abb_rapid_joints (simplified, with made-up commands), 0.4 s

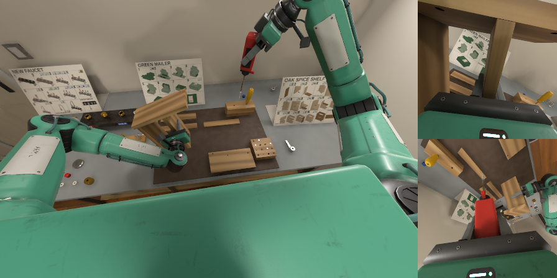R joints 65 43 -33 108 85 -101 -6, 596 -216 498, 26 45 -86, -87 50 0, 42. L joints 71 26 -122 116 -25 -101 -45, 562 84 226, 100 0 -10, 3 -95 31, 18. Torso joints 846. Base. Head -9 58. Camera 126 -11 762, 52 -8 -85, -15 -99 0
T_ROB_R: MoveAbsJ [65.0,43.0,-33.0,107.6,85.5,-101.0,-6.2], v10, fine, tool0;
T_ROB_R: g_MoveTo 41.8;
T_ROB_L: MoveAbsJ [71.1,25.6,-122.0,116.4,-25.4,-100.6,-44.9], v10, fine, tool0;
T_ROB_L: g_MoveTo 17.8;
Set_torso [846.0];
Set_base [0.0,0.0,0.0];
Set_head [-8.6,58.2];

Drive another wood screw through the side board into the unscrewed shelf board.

T_ROB_R: MoveAbsJ [65.1,43.0,-32.9,107.7,85.6,-101.1,-6.1], v10, fine, tool0;
T_ROB_R: g_MoveTo 31.5;
T_ROB_L: MoveAbsJ [62.4,25.1,-120.5,108.2,-38.3,-100.3,-61.9], v100, fine, tool0;
T_ROB_L: g_MoveTo 0.0;
